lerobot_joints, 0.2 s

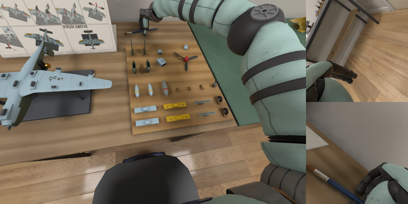R joints 113 38 -98 49 119 -41 39, 788 -71 818, 0 30 -96, 98 17 5, 8, tips 14 25 90, 15 54 91, 5 37 62. L joints -66 49 60 144 77 -101 116, 147 556 769, -21 -1 -98, -15 -99 4, 81, tips 13 10 103, 18 -89 104, 3 -90 105. Torso joints 91. Base. Camera 248 -14 1157, 41 -13 -90, -17 -98 7
{"right_j1.pos": 113.4, "right_j2.pos": 38.2, "right_j3.pos": -98.2, "right_j4.pos": 48.8, "right_j5.pos": 119.3, "right_j6.pos": -41.1, "right_j7.pos": 39.1, "right_grip.pos": 10, "right_thumb_x.pos": 14.2, "right_thumb_y.pos": 24.6, "right_thumb_z.pos": 89.7, "right_index_x.pos": 14.7, "right_index_y.pos": 53.6, "right_index_z.pos": 91.2, "right_middle_x.pos": 5.2, "right_middle_y.pos": 36.6, "right_middle_z.pos": 62.2, "left_j1.pos": -66.5, "left_j2.pos": 48.8, "left_j3.pos": 60.0, "left_j4.pos": 144.0, "left_j5.pos": 76.6, "left_j6.pos": -101.0, "left_j7.pos": 116.4, "left_grip.pos": 100, "left_thumb_x.pos": 12.7, "left_thumb_y.pos": 10.3, "left_thumb_z.pos": 103.3, "left_index_x.pos": 17.8, "left_index_y.pos": -89.1, "left_index_z.pos": 104.3, "left_middle_x.pos": 3.4, "left_middle_y.pos": -89.5, "left_middle_z.pos": 105.2, "t1.pos": 90.6, "forward.pos": 0.0, "left.pos": 0.0, "turn_left.pos": 0.0}

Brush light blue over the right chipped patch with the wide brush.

{"right_j1.pos": 113.1, "right_j2.pos": 38.0, "right_j3.pos": -98.2, "right_j4.pos": 48.6, "right_j5.pos": 119.1, "right_j6.pos": -40.8, "right_j7.pos": 39.0, "right_grip.pos": 14, "right_thumb_x.pos": 14.3, "right_thumb_y.pos": 23.0, "right_thumb_z.pos": 90.7, "right_index_x.pos": 14.4, "right_index_y.pos": 56.0, "right_index_z.pos": 92.1, "right_middle_x.pos": 5.2, "right_middle_y.pos": 36.6, "right_middle_z.pos": 62.9, "left_j1.pos": -66.5, "left_j2.pos": 49.0, "left_j3.pos": 60.0, "left_j4.pos": 144.0, "left_j5.pos": 76.7, "left_j6.pos": -101.1, "left_j7.pos": 116.5, "left_grip.pos": 100, "left_thumb_x.pos": 12.7, "left_thumb_y.pos": 10.3, "left_thumb_z.pos": 103.3, "left_index_x.pos": 17.8, "left_index_y.pos": -89.1, "left_index_z.pos": 104.3, "left_middle_x.pos": 3.4, "left_middle_y.pos": -89.5, "left_middle_z.pos": 105.2, "t1.pos": 90.4, "forward.pos": 0.0, "left.pos": 0.1, "turn_left.pos": 0.0}
